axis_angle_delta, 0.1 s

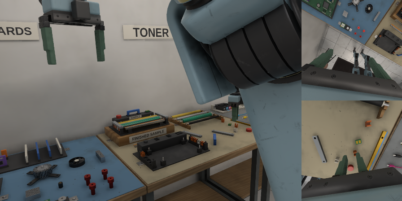R 378 -507 53, 0 0 -100, 17 -98 0, 26. L 426 284 387, 0 0 -100, 0 -100 0, 110. Base. Camera -39 533 384, 68 -70 -21, -73 -69 -5

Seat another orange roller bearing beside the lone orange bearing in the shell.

right position: -0.3 -1.0 -1.2; rotation: -0.73 -0.09 0.68 0.1
left position: 0.0 0.0 0.0
base: 0.0 0.0 0.0
